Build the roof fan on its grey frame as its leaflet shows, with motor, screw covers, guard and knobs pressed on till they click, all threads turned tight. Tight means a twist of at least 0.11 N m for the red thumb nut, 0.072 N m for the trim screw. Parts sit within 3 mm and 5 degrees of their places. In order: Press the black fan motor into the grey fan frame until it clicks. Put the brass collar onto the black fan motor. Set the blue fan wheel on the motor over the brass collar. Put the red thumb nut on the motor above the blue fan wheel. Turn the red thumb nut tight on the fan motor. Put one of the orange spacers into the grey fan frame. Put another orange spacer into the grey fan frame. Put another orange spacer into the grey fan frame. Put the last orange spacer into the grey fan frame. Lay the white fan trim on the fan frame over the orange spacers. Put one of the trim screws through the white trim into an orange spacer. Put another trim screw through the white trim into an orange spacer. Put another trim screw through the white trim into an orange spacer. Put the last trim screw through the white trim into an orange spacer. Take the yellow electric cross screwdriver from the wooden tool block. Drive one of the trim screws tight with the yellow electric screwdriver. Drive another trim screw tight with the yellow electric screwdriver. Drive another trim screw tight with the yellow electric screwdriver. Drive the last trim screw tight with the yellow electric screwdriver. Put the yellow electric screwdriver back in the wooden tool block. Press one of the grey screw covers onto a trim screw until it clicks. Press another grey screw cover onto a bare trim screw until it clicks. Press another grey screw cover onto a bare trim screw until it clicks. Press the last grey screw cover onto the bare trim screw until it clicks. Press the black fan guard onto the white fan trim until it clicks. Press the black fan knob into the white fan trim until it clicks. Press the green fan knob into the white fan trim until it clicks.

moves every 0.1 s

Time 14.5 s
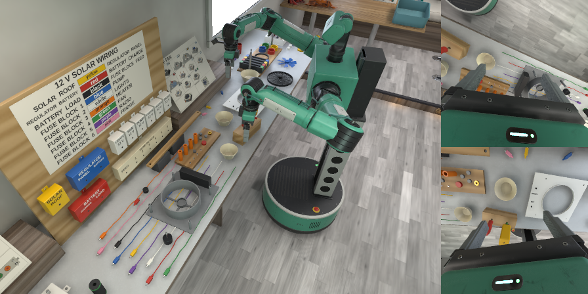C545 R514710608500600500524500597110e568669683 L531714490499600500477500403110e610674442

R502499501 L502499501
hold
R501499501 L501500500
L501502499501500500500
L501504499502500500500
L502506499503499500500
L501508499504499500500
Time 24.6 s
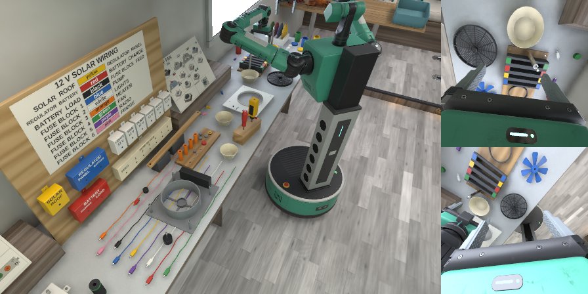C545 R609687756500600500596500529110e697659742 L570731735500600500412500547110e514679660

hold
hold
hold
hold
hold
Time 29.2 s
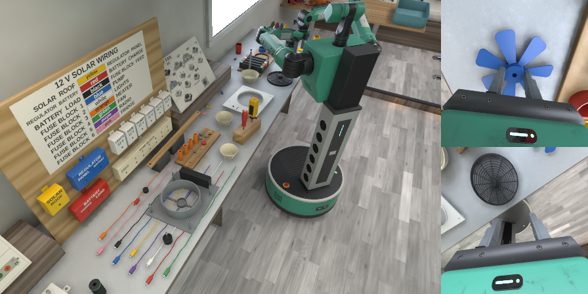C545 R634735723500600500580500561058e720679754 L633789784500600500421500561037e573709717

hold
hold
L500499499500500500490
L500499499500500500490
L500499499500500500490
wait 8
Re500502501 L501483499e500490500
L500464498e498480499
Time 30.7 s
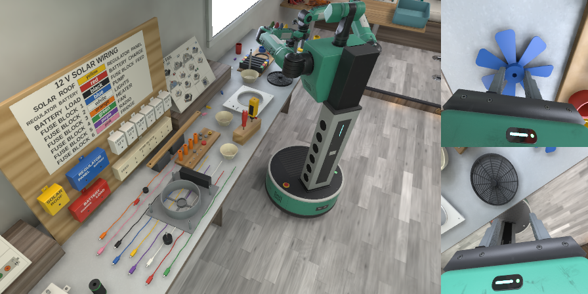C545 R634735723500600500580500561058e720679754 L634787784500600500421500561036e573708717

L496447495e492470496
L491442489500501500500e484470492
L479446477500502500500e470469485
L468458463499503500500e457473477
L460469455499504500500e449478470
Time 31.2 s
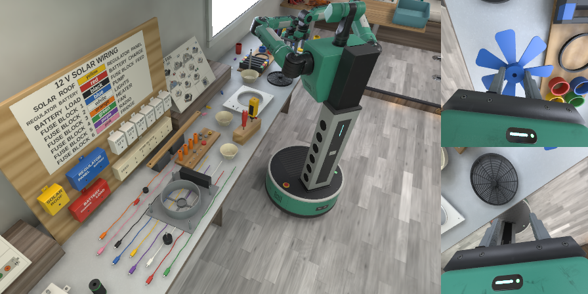C545 R634735723500600500580500561058e720679754 L628763777500600501422500563036e560691710

L458475451499504500500e448483466
L457478450499504500500e449487462
L457479450499504500500e451488458
L457479450499504500500e454490455
L458478449499504500500e457494453
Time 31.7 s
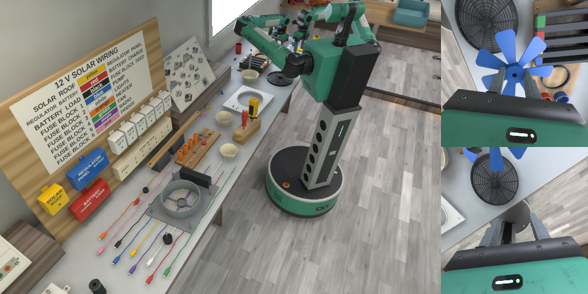C545 R634735723500600500580500561058e720679754 L604749750500600501427500569036e534683689

L458479449499504500500e459496449
R498500500 L457479450499504500500e463497446
R486504504500502500500 L457479450499505500500e466499443
R472508508500504500500 L458478450499505500500
R457512512500506500500 L457479451499504500500
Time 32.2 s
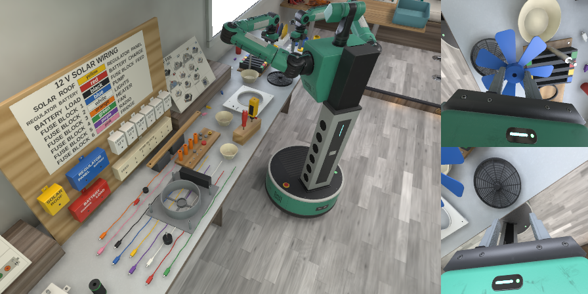C545 R628736724500600500581500558058e715680755 L581738724501600501433500574036e514682660

R448515515501507500500e454507496 L457479451499504500500
R446516516501507500500e451508493 L459479452499504501500
R450514515501507501500e456510492 L462480454499504501500
R461511511500506501500e466510493 L470484462499503500500
R473507508500504501500 L478487473499502500500
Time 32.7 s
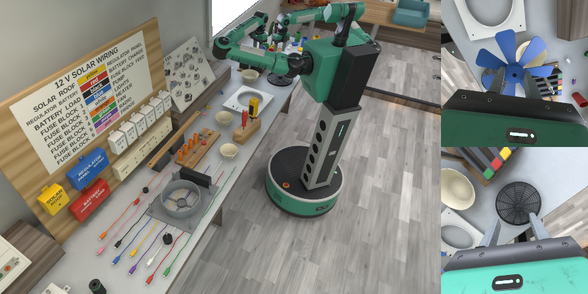C545 R602744732501600500588500548058e693685751 L560729701501600501438500579036e504689629

R487503505501502501500 L489492485
R497501502501501501500 L497497495500501501500
hold
hold
hold
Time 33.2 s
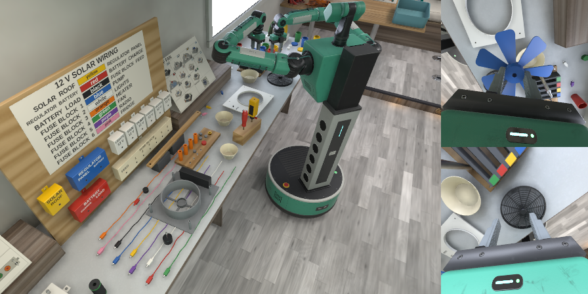C545 R598745734500600500589500546058e689685751 L557727698500600500440500580036e504690624

hold
hold
R502498500
hold
hold
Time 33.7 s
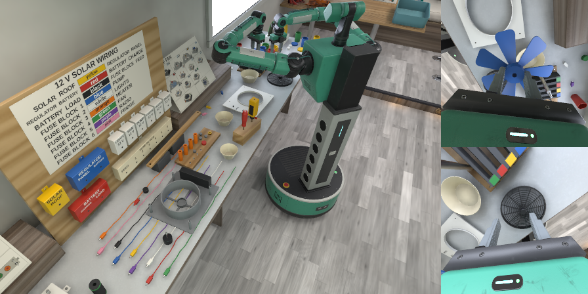C545 R598745734500600500589500546058e690685751 L557727698500600500439500580036e504690624

hold
B498502501
B493507504
R501499498 B486515508
B478523513
B470530517
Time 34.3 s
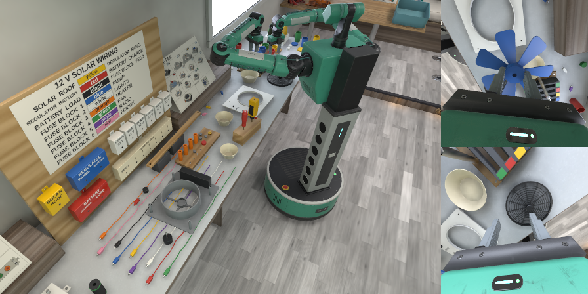C545 R593745726500600500588500548058e683685744 L552727689500600500438500578036e500690613

B464536521
B459541525
B455545527
B452547528
B450549529
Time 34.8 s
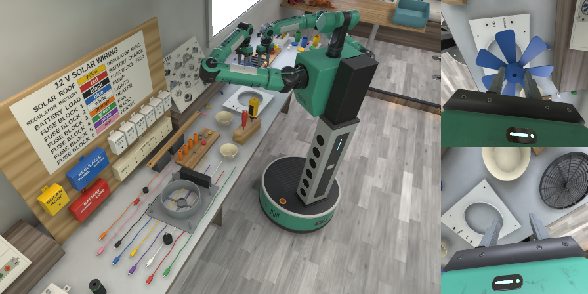C545 R570745691500600500583500556058e659685718 L533727651500600500431500572036e488690571

B450549530
B452548529
B454545527
B458542525
B463537522
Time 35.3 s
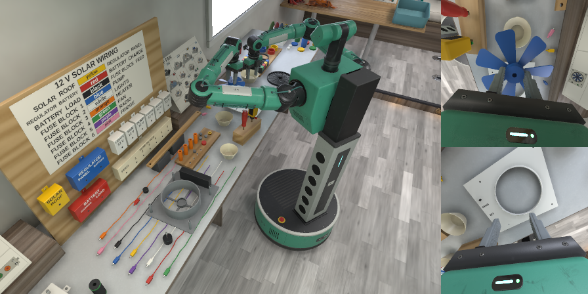C545 R548745649500600500577500564058e634685686 L516727606500600500424500565036e479690523

B470530519
B477523514
B484516510
L502499502499500500500 B492509505
B496506503
